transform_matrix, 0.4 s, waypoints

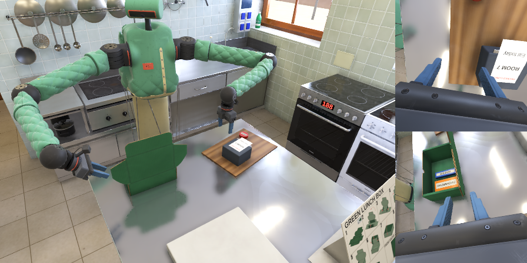R 854 -404 195, -9 72 -69, 99 12 0, 36. L 654 263 133, 0 0 -100, 97 22 0, 78. Base. Camera 1715 -339 938, -76 31 -57, 37 93 1
right matrix: -0.082 0.992 -0.093 0.854 0.686 0.124 0.717 -0.404 0.723 -0.004 -0.691 0.195; gripper: 0.036
left matrix: -0.224 0.975 0.003 0.654 0.975 0.224 -0.002 0.263 -0.003 0.002 -1.000 0.133; gripper: 0.078
base: 0.000 0.000 0.000

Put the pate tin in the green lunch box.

right matrix: -0.083 0.992 -0.093 0.854 0.687 0.124 0.716 -0.403 0.722 -0.005 -0.692 0.196
left matrix: -0.201 0.980 0.000 0.629 0.980 0.201 -0.002 0.391 -0.002 0.000 -1.000 0.116
base: 0.000 0.000 0.001
